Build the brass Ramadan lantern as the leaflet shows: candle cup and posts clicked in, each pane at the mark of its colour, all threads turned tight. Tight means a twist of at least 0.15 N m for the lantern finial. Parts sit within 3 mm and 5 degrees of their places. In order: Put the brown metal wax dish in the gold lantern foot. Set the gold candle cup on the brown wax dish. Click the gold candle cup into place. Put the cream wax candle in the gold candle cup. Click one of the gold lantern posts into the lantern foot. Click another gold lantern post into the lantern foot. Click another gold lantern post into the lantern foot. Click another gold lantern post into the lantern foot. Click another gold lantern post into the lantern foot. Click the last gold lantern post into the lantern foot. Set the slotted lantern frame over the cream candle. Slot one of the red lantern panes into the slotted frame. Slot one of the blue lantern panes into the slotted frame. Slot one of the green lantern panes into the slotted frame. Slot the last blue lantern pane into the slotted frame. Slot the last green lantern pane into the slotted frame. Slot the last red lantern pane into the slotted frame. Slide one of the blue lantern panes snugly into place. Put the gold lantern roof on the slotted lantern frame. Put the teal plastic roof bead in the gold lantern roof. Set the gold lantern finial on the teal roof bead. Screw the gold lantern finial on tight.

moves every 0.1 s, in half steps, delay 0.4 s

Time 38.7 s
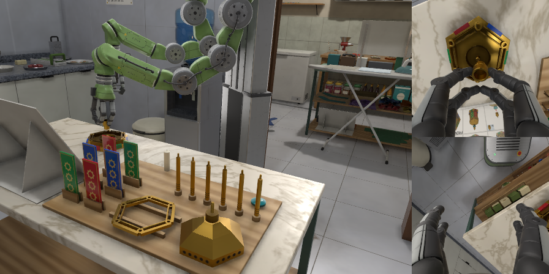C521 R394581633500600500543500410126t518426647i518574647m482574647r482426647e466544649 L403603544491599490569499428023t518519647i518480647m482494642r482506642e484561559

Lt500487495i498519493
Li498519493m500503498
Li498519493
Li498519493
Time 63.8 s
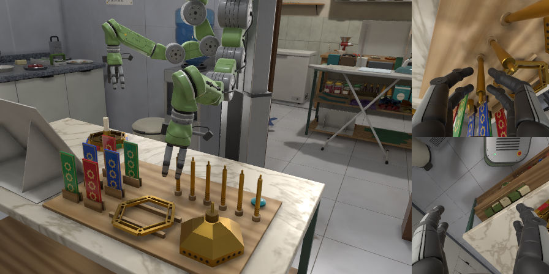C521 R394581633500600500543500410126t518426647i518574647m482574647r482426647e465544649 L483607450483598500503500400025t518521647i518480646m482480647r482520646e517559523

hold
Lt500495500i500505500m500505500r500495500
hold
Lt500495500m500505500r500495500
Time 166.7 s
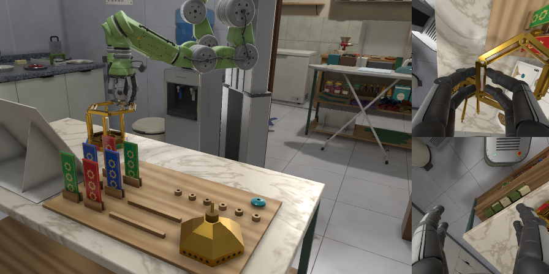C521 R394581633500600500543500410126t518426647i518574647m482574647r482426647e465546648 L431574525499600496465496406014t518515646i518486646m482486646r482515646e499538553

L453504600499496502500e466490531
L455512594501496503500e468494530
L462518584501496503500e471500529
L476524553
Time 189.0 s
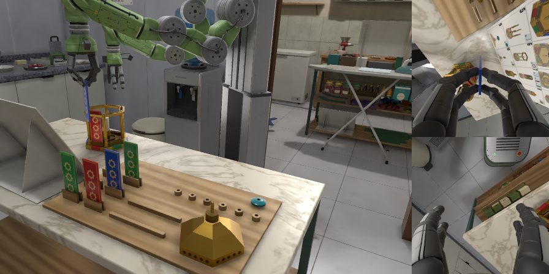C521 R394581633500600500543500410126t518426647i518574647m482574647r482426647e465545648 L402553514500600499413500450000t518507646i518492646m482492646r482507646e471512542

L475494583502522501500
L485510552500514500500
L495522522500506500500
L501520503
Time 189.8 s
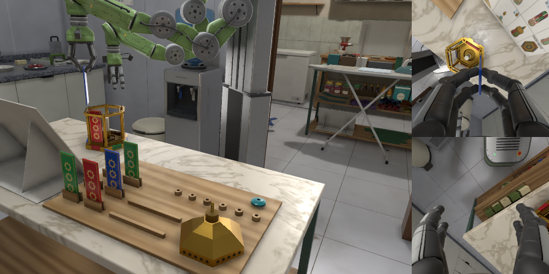C521 R394581633500600500543500410126t518426647i518574647m482574647r482426647e465545648 L391551545501600499403501477000t518507646i518492646m482492646r482507646e464511555

hold
hold
hold
hold
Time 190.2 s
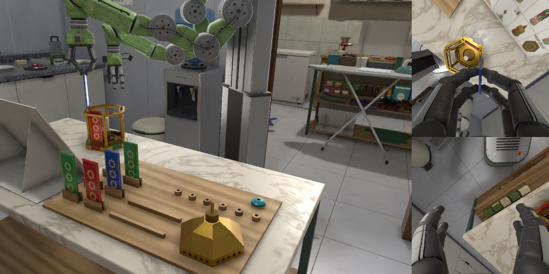C521 R394581633500600500543500410126t518426647i518574647m482574647r482426647e465545648 L391552544500600500403500477000t518507646i518492646m482492646r482507646e465511555

L503498497
hold
L505498498
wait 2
L503498499
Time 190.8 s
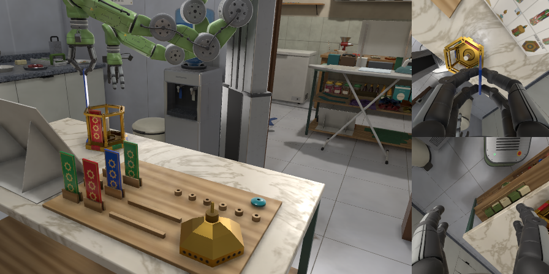C521 R394581633500600500543500410126t518426647i518574647m482574647r482426647e465545648 L391552544500600500403500477000t518507646i518492646m482492646r482507646e464511555

L503502499500502500500
L503510497
L503518497500502500500
L503524497
L504522500
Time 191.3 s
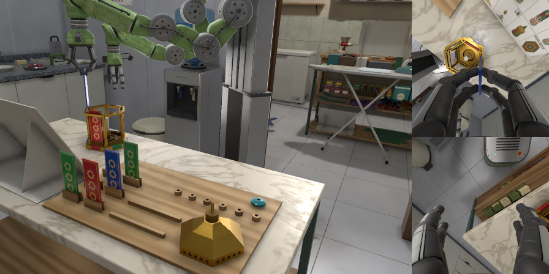C521 R394581633500600500543500410126t518426647i518574647m482574647r482426647e465545648 L391552544500600500403500478000t518507646i518492646m482492646r482507646e465512555

L504512500
hold
hold
L502518501
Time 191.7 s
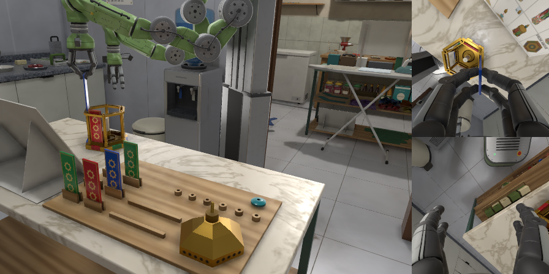C521 R394581633500600500543500410126t518426647i518574647m482574647r482426647e465545648 L391557544501600500402501478000t518507646i518492646m482492646r482507646e465515555

L502542501
L504566502
L504576502
L504580502
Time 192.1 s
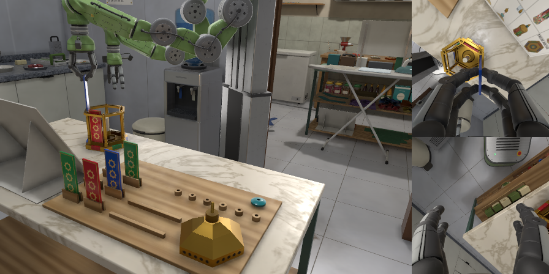C521 R394581633500600500543500410126t518426647i518574647m482574647r482426647e465545648 L391559544500600500402500478000t518507646i518492646m482492646r482507646e465516555

L503574499
L503560499
L503542499
L504524500
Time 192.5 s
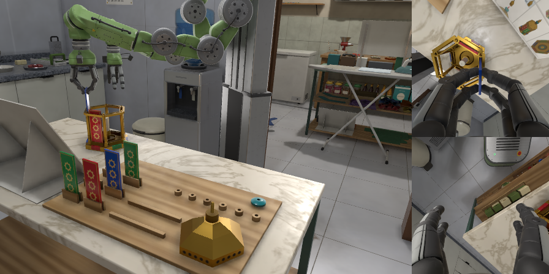C521 R394581633500600500543500410126t518426647i518574647m482574647r482426647e465545648 L391574544501600500402501478000t518507646i518492646m482492646r482507646e466527555

L504514500
L502510501
L502510501499500502500
L503506499
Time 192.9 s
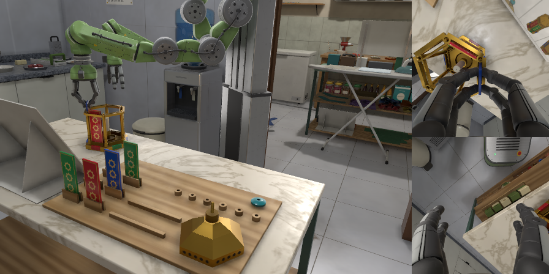C521 R394581633500600500543500410126t518426647i518574647m482574647r482426647e465545648 L391584544501600500402501478000t518507646i518492646m482492646r482507646e467533555

L504502500
hold
Lr500481490
Lt500489494i500516492m500516492r500485493
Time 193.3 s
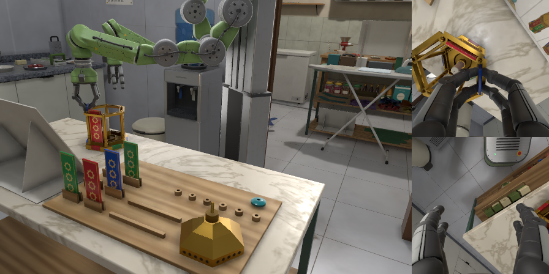C521 R394581633500600500543500410126t518426647i518574647m482574647r482426647e465545648 L391586544500600499402500478000t518507646i518492646m482492646r482507646e467534555

Lt500496498i500506498m500506498r500495498
L503498499t500501500i500499500m500499500r500501500
Lt500501500m500499500r500501500
Lt500501500i500498500m500498500r500501500
Lt500502500i500498500m500498500r500502500
L503494499t500506500i500495500m500495500r500506500
L504474500t500507500i500495500m500495500r500507500
L507454494t500503500i500498500m500498500r500503500
L522452472500492500500t500503500i500497500m500497500r500503500
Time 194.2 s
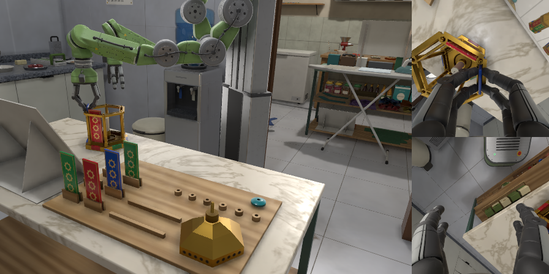C521 R394581633500600500543500410126t518426647i518574647m482574647r482426647e465545648 L391586544500600499402500478004t518509646i518489646m482489646r482509646e467534555

L541464447500484500500i500498500
L558476426500478500500
L565482414500474500500
L570490408501472498500
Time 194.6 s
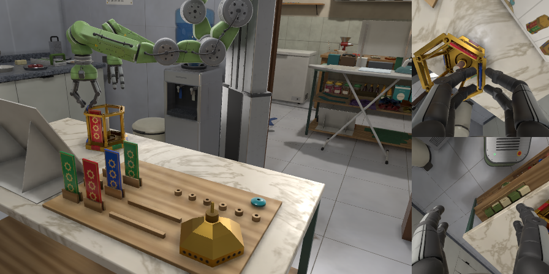C521 R394581633500600500543500410126t518426647i518574647m482574647r482426647e465545648 L392580543500600499402500478014t518515646i518485646m482485646r482515646e468531554

L570494408501472498500
L570496408501472498500
L568496407501472498500
L570496408501474498500
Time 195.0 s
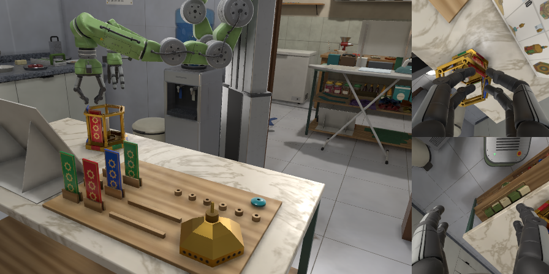C521 R394581633500600500543500410126t518426647i518574647m482574647r482426647e465545648 L403575528499600499407499462018t518517646i518483646m482483646r482517646e477533548

L570496408500474500500
L569496409498472499500
L569496409499472497500
L567496409499474497500
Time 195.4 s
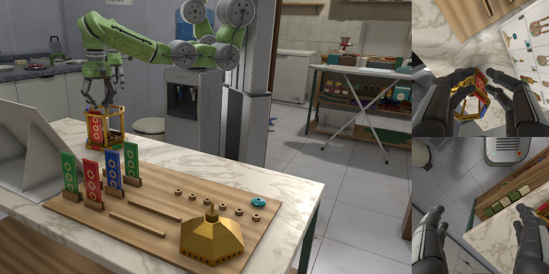C521 R394581633500600500543500410126t518426647i518574647m482574647r482426647e465545648 L417575508499600500417500445018t518517646i518483646m482483646r482517646e485534540

L567498409500474500500
L568500411500472500500
L568502413498472499500
L564508418498476499500
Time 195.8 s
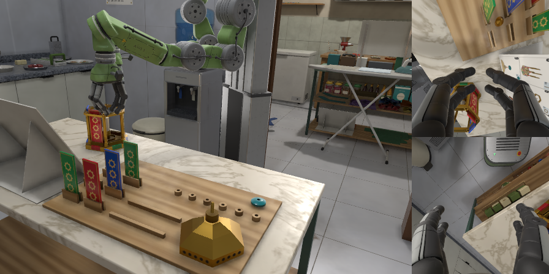C521 R394581633500600500543500410126t518426647i518574647m482574647r482426647e465545648 L431574489500600500429500429018t518517646i518483646m482483646r482517646e491534533

L555514428498478499500e515500463
L535522456498486499500e511504479
L516528481498494499500
L505522498
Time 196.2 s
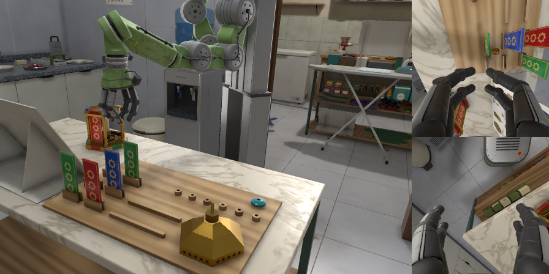C521 R394581633500600500543500410126t518426647i518574647m482574647r482426647e465545648 L445575470500600500444500417018t518517646i518483646m482483646r482517646e495534524

L502510501
hold
L501500503
hold
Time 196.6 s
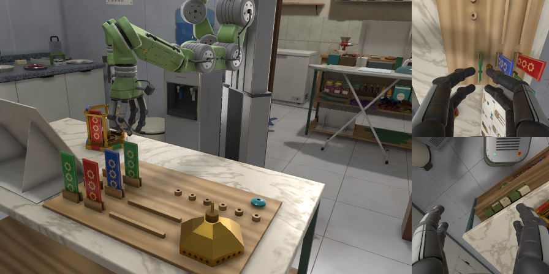C521 R394581633500600500543500410126t518426647i518574647m482574647r482426647e465545648 L451580462500600501451501413018t518517646i518483646m482483646r482517646e497535521

hold
hold
hold
L500498504
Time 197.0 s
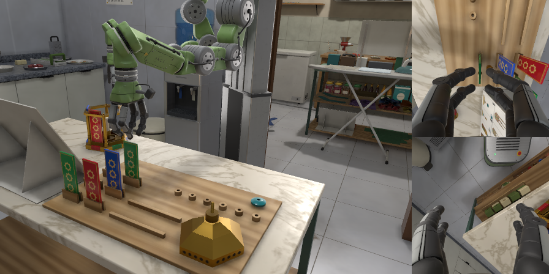C521 R394581633500600500543500410126t518426647i518574647m482574647r482426647e465545648 L451581462500600500451500413018t518517646i518483646m482483646r482517646e497536521

hold
L500498504
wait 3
L504508502500498500500
L506518500500496500500
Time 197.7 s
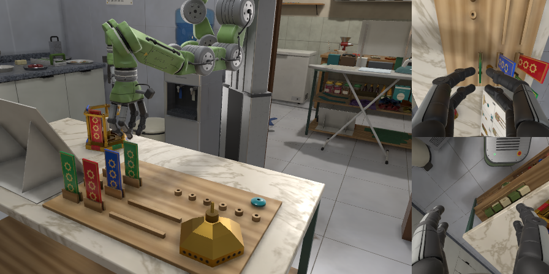C521 R394581633500600500543500410126t518426647i518574647m482574647r482426647e465545648 L451581462500600500451500413018t518517646i518483646m482483646r482517646e497536522

L506530502
L503534503
L501532503
L501522503
L502512501
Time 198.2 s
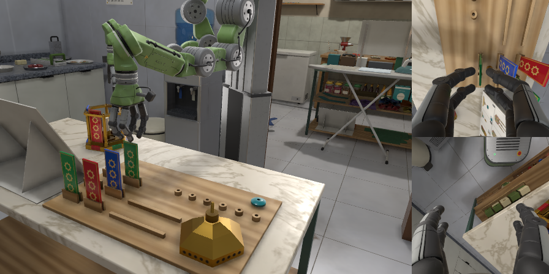C521 R394581633500600500543500410126t518426647i518574647m482574647r482426647e465545648 L451584462500600500453500412018t518517646i518483646m482483646r482517646e497538522

hold
hold
Lt500498500i500503500m500502500r500499500
Lt500496500i500505500m500504500r500496500
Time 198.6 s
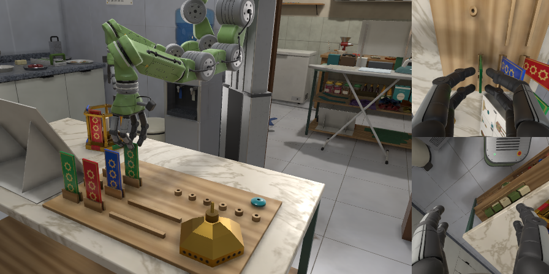C521 R394581633500600500543500410126t518426647i518574647m482574647r482426647e465545648 L451590462500600500453500412018t518517646i518483646m482483646r482517646e498541522

L501498503
Lt500496500i500505500m500504500r500496500
Lt500496500i500505500m500504500r500496500
Lt500496500i500505500m500504500
Lt500496500i500505500m500504500r500496500
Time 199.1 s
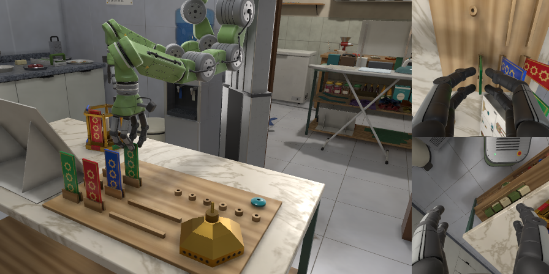C521 R394581633500600500543500410126t518426647i518574647m482574647r482426647e465545648 L451590462500600500453500412012t518514646i518486647m482485646r482515646e498541522

Lt500501500i500501499m500504500r500496500
Li500500499m500505500r500496500
Lt500496498i500507497m500505498r500496498
Lt500489495i500516493m500513493r500487493
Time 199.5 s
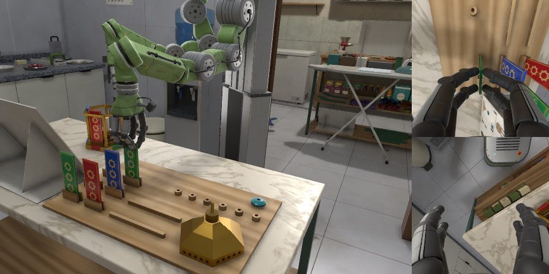C521 R394581633500600500543500410126t518426647i518574647m482574647r482426647e465545648 L451590462500600500453500412003t518510646i518491647m482490646r482511646e498541522

Lt500484493i500523489m500521488r500479489
Lt500484492i500522488m500521488r500478488
Lt500484493r500479489
hold
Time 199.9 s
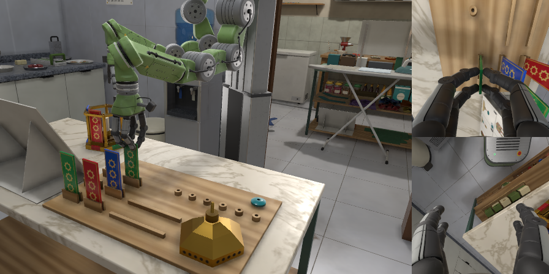C521 R394581633500600500543500410126t518426647i518574647m482574647r482426647e465545648 L451590462500600500453500412002t518510646i518492646m482492647r482509647e498541522

hold
L501458503i500522488m500520489
L500422504
L492408519499492502500
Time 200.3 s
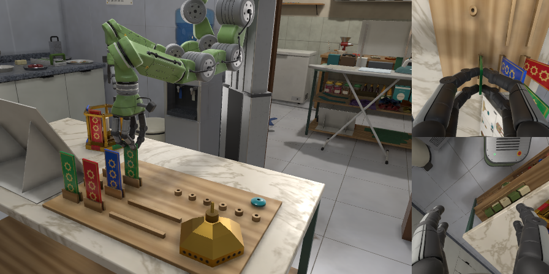C521 R394581633500600500543500410126t518426647i518574647m482574647r482426647e465545648 L451590462500600500453500412000t518509646i518494646m482493646r482508646e498541522

L482420538502484501500
L469432561500476500500
L458442578501472498500
L452452586503470499500
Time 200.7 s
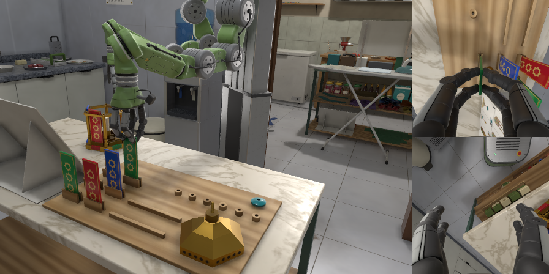C521 R394581633500600500543500410126t518426647i518574647m482574647r482426647e465545648 L451580462500600500453500412000t518509646i518493646m482493646r482508646e497535522

L450458590503468499500
L450466592502466501500
L449470594500466500500
L452470593503466499500
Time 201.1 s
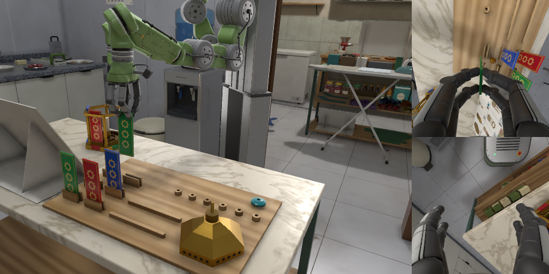C521 R394581633500600500543500410126t518426647i518574647m482574647r482426647e465545648 L444567475500600499469499405000t518509646i518493646m482493646r482508646e494529529

L452470593503466499500
L450470592502468501500
L450472592502468501500
L452470593502466501500
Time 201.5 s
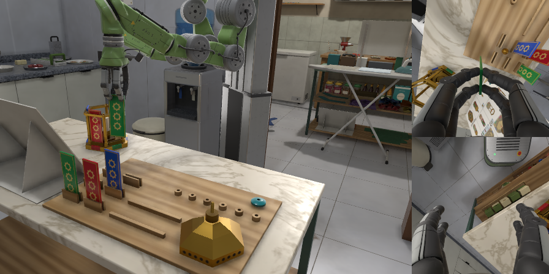C521 R394581633500600500543500410126t518426647i518574647m482574647r482426647e465545648 L433560494500600499493499400000t518509646i518493646m482493646r482508646e491525537

L452470593500466500500
L450470590500468500500
L450472590502468501500
L452472591501468503500
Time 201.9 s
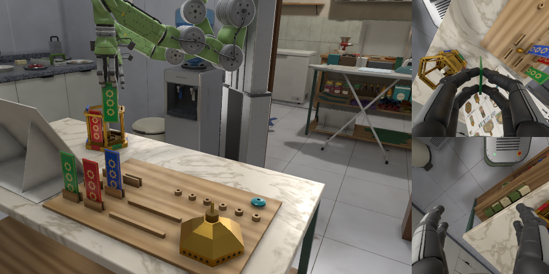C521 R394581633500600500543500410126t518426647i518574647m482574647r482426647e465545648 L422554513500600500517500401000t518509646i518493646m482493646r482508646e487519545

L452474591501466503500t500484492i500523488m500519490r500480490
L452476591501466503500
L452482591502466501500
L455498585502470501500
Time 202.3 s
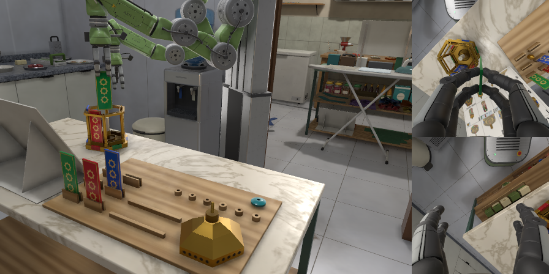C521 R394581633500600500543500410126t518426647i518574647m482574647r482426647e465545648 L411549532501600500540499408000t518509646i518493646m482493646r482508646e480513552

L459514574501472503500
L476528549501482503500
L492532520e493526508
L501526503501498503500e502516501
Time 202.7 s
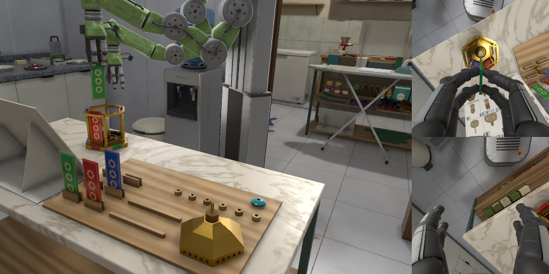C521 R394581633500600500543500410126t518426647i518574647m482574647r482426647e465545648 L401545551501600500561499420000t518509646i518493646m482493646r482508646e471510559

L503514497e503508499
L505506498
hold
L503500499
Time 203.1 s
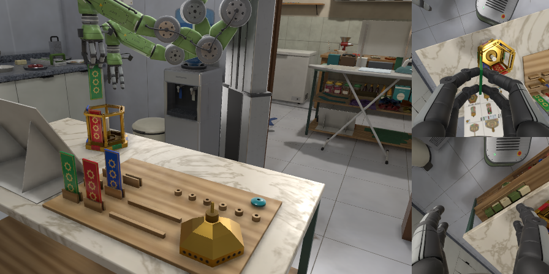C521 R394581633500600500543500410126t518426647i518574647m482574647r482426647e465545648 L396550560500600500569500427000t518509646i518493646m482493646r482508646e469514562

hold
hold
hold
Lt500483491i500523487m500518491r500481491
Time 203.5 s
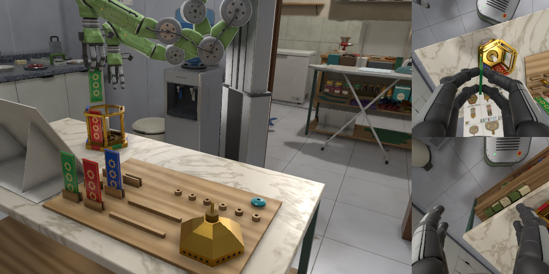C521 R394581633500600500543500410126t518426647i518574647m482574647r482426647e465545648 L396552560500600500569500428000t518509646i518493646m482493646r482508646e469515562

hold
L505498498
L506498496
hold
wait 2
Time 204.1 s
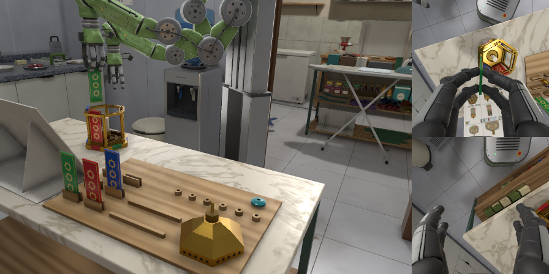C521 R394581633500600500543500410126t518426647i518574647m482574647r482426647e465545648 L396552559499600500569500428000t518508646i518493646m482493646r482508646e469515562

L503508499502500496500
L501518498502498494500
L501526498i500524486
L503526499
L504516500
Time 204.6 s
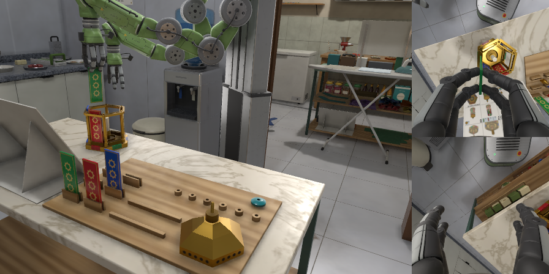C521 R394581633500600500543500410126t518426647i518574647m482574647r482426647e465545648 L396552559500600500569500428000t518508646i518493646m482493646r482508646e469515562

hold
L504496500500500500500
hold
L503498499
